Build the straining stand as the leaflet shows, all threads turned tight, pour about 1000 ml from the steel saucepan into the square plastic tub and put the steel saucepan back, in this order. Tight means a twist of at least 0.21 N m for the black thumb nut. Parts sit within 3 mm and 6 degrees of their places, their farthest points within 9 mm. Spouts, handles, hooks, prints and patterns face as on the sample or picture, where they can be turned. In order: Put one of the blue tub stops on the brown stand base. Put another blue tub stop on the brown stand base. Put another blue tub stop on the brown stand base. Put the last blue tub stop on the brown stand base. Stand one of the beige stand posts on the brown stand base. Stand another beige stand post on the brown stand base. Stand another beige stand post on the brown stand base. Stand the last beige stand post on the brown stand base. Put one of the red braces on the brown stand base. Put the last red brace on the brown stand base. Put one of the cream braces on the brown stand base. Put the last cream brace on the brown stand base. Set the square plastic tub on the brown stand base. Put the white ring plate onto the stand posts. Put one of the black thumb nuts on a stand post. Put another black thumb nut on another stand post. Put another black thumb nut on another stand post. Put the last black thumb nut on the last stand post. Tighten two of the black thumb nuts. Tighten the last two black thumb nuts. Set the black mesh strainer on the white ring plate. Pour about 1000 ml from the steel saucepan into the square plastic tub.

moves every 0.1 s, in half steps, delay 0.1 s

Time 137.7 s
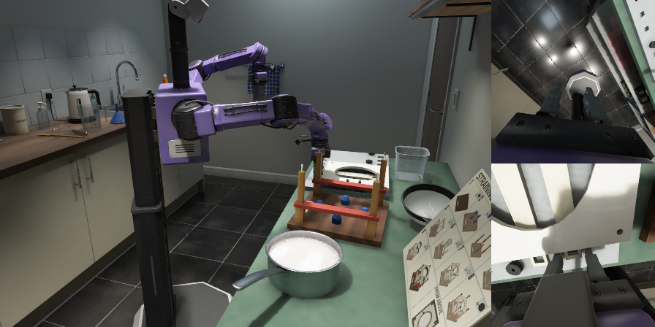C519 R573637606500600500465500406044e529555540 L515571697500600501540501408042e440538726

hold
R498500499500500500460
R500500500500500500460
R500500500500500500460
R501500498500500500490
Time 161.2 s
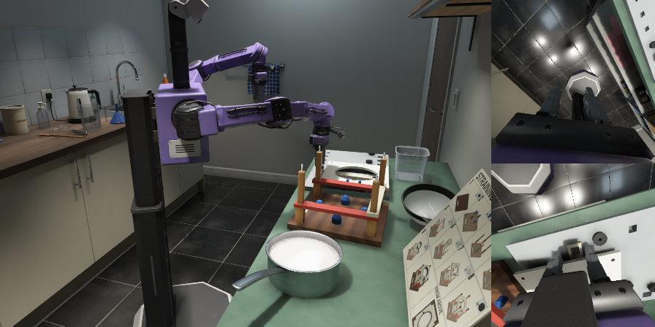C519 R577629622500600499541501591045e526558557 L515571697500600501540501408042e440538726

hold
hold
hold
hold
R502518501
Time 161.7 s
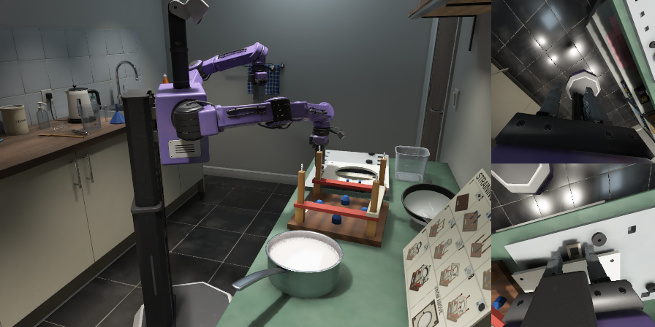C519 R578629622500600500541500591045e526559557 L515571697500600501540501408042e440538726

R502536501
R500552500
R499552502
R500538500
hold
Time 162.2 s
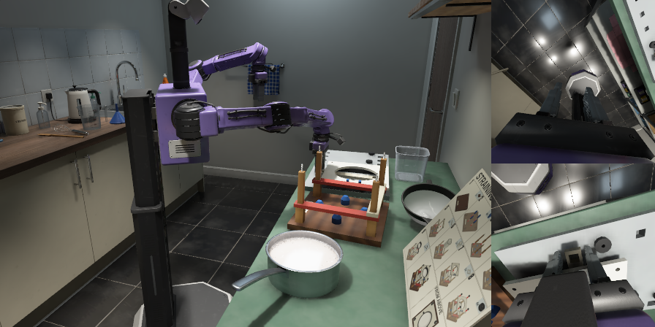C519 R578636622500600500541500591045e526563559 L515571697500600501540501408042e440538726

hold
hold
R500500500500500500460
R500500500500500500460
R500500500500500500463
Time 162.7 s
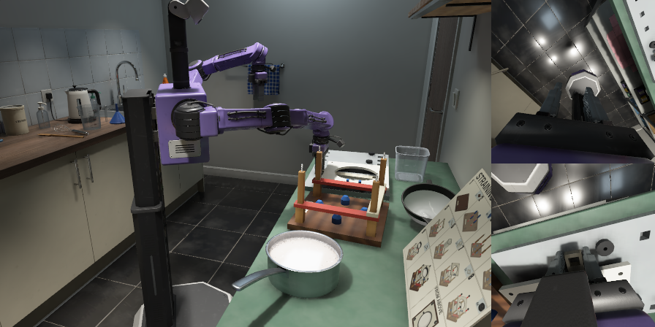C519 R578638622500600500541500591031e526564559 L515571697500600501540501408042e440538726

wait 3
R482500503
R463498505
R445498508
R441498507
R438498508
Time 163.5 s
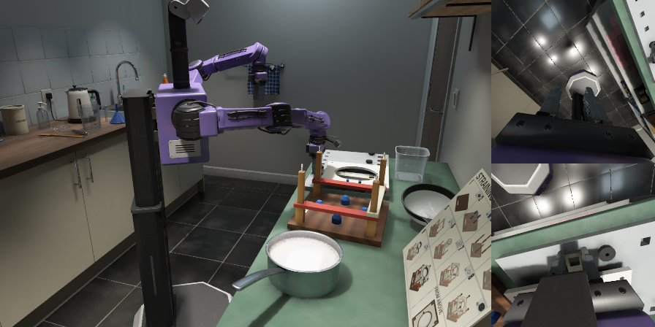C519 R573638623500600500541500591031e526563556 L515571697500600500540501408042e440538726

R438498508
R437500509
R440502509
R457502508
R476500504
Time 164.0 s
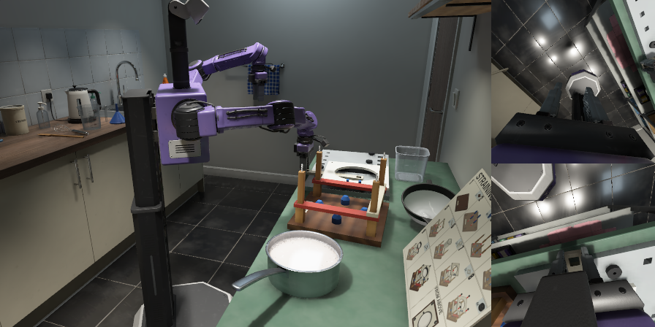C519 R562638624500600500541500591031e528560551 L515571697500600500540501408042e440538726

hold
hold
hold
R500500500500500500513
hold
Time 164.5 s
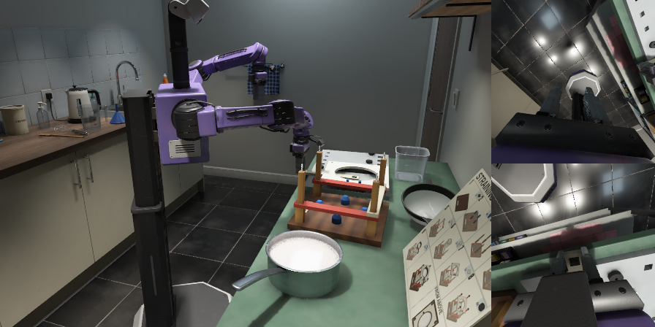C519 R558638625500600500541500591033e528560550 L515571697500600501540501408042e440538726

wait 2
R501486498
R501460498
R508442495
R518442490
R541458481
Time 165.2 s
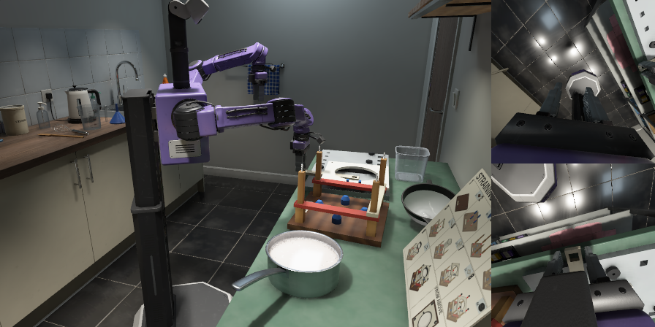C519 R558633625500600500541500591044e528557549 L515571697500600501540501408042e440538726

R567478469
R584492461
R587498461
R567500469
hold
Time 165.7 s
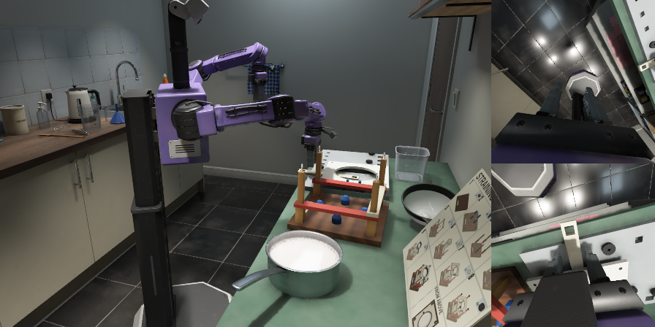C519 R571628619500600500541500591044e528556549 L515571697500600501540501408042e440538726

R514500493
hold
hold
hold
R500520500
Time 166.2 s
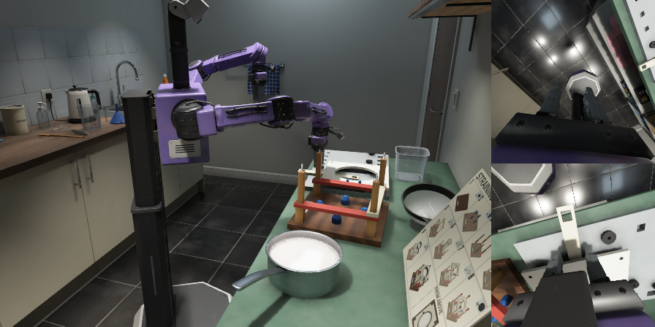C519 R575628617500600500541500591044e528557550 L515571697500600501540501408042e440538726

R500540500
R500556500
R500556500
R500540500
hold
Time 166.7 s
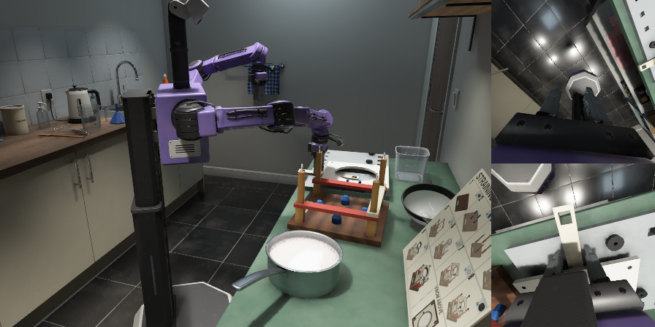C519 R576636617500600500541500591044e528561551 L515571697500600501540501408042e440538726

R500506500
hold
R500500500502500501460
R500500500502500501460
R500500500500500500464
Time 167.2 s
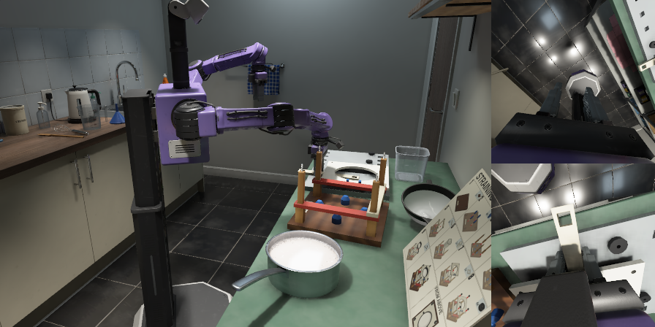C519 R576638617500600500541500591031e528562551 L515571697500600501540501408042e440538726

hold
hold
hold
R481498507
R464496512
R442494520
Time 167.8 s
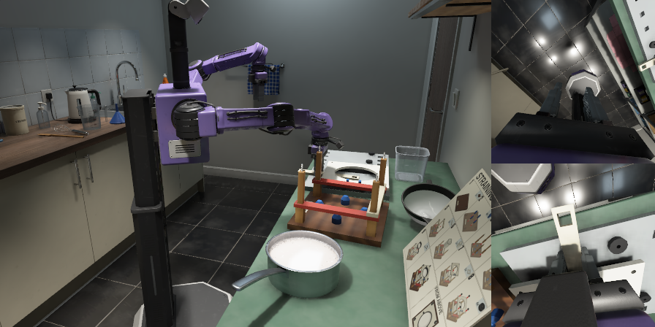C519 R576638617500600500541500591031e528562551 L515571697500600501540501408042e440538726

R431496522
R424498525
R422498526
R422498526
R423498527
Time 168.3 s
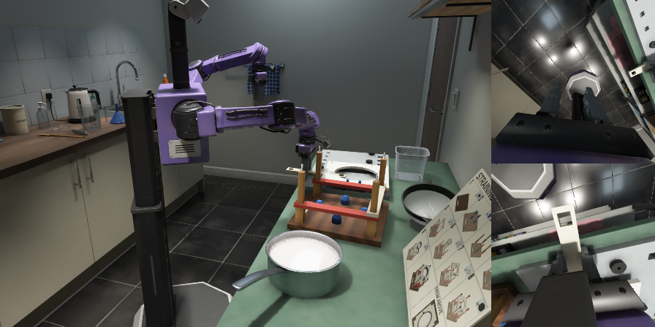C519 R562637622500600500541500591031e528560548 L515571697500600500540501408042e440538726

R424500525
R423500527
R424498525
R427492524
R443472518
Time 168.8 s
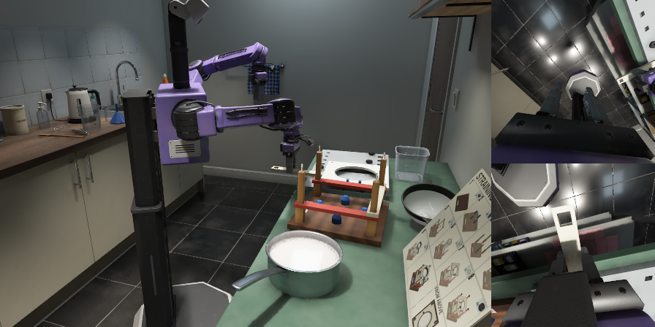C519 R546637627500600500541500591031e528558549 L515571697500600501540501408042e440538726

R464448508
R492424490500508500500
R513412473502520501500
R533404452500532500500
R544402435499540502500
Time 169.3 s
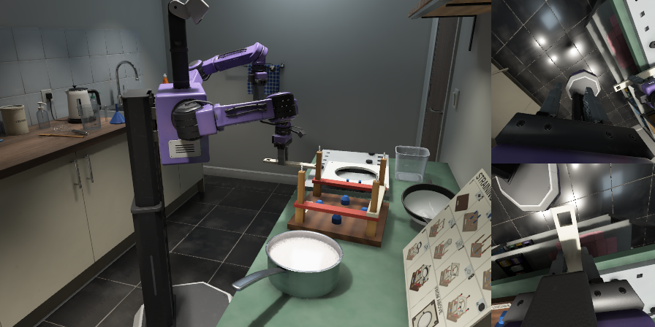C519 R539627628500600500544500590031e528552547 L515571697500600500540501408042e440538726

R552400426499546502500
R554402423499548502500
R554404420500548500500
R551408421500548500500
R547410419500548500500
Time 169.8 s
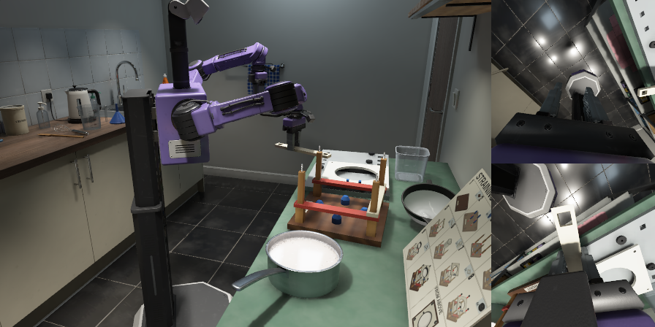C519 R549607614500600501569500572031e527542533 L515571697500600500540501408042e440538726

R543416418500550500500
R539422418497550501500
R532430416497550501500
R525440414497548501500
R517450411500548500500
